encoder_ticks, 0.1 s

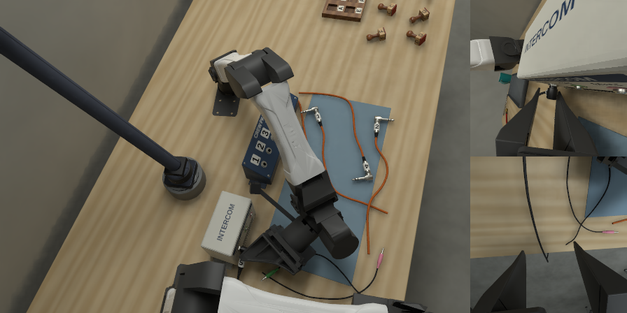R joints 0 23 77 79 88 1, 398 -293 122, 3 4 -100, 3 100 4, 75. L joints 55 47 84 24 23 40, 186 -168 51, -66 -67 -35, 8 40 -91, 27. Camera 319 -324 855, -21 42 -88, 97 17 -16
2046,2307,2919,2943,3046,2065,75,2670,2584,3006,2318,2308,2501,27

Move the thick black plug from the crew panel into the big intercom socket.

2046,2307,2919,2943,3046,2065,75,2652,2585,2958,2423,2313,2429,27
